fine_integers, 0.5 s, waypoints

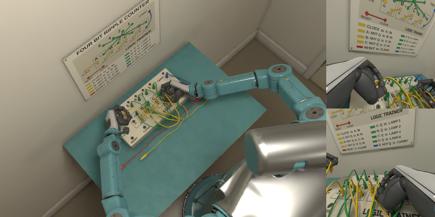R 573 -56 78, 17 75 -64, 98 -17 6, 0, tips 18 43 106, 18 60 107, 6 44 63. L 611 117 143, -1 -82 -57, -100 0 0, 0, tips 18 -38 106, 19 -53 107, 6 -45 63. Base. Camera 151 345 1387, 27 -26 -93, -69 -73 0
57259,-5607,7774,-18612,-16078,-9387,0,1827,4337,10571,1820,5963,10727,638,4417,6349,61081,11661,14349,16394,-16444,8498,0,1761,-3847,10572,1919,-5342,10713,633,-4472,6288,0,0,0

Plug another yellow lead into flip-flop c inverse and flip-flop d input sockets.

57828,-5937,7940,-19994,-16456,-8321,198,1823,3309,10782,1822,6149,10830,637,4367,7336,61118,11618,14375,16399,-16446,8490,59,1825,-4266,10328,2003,-4867,10464,630,-4423,6353,-13,-2,-1
